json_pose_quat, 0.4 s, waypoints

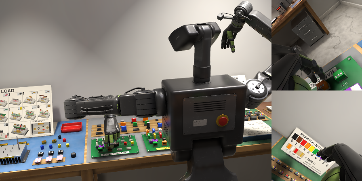R 423 -283 470, 0 0 -100, 100 0 0, 96, tips 15 -12 123, 21 106 124, 4 106 125, -13 107 122, -28 104 102. L 316 363 41, -5 -1 -100, 100 1 -5, 16, tips 13 -31 123, 29 -60 124, 6 -64 125, -10 -43 56, -22 -41 51. Base. Camera -997 371 753, 94 -11 -31, -13 -99 -5
{"right": {"position": [0.423, -0.283, 0.470], "rotation": [0.002, -0.706, -0.708, -0.001], "gripper": 0.096, "thumb": [0.015, -0.012, 0.123], "index": [0.021, 0.106, 0.124], "middle": [0.004, 0.106, 0.125], "ring": [-0.013, 0.107, 0.122], "little": [-0.028, 0.104, 0.102]}, "left": {"position": [0.316, 0.363, 0.041], "rotation": [0.016, -0.702, -0.712, 0.021], "gripper": 0.016, "thumb": [0.013, -0.031, 0.123], "index": [0.029, -0.060, 0.124], "middle": [0.006, -0.064, 0.125], "ring": [-0.010, -0.043, 0.056], "little": [-0.022, -0.041, 0.051]}, "base": [0.000, 0.000, 0.000]}

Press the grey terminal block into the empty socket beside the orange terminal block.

{"right": {"position": [0.424, -0.283, 0.469]}, "left": {"position": [0.353, 0.353, 0.058], "rotation": [0.013, -0.570, -0.821, 0.024], "gripper": 0.018, "thumb": [0.014, -0.030, 0.124], "index": [0.027, -0.064, 0.125], "ring": [-0.010, -0.041, 0.061], "little": [-0.021, -0.040, 0.055]}}
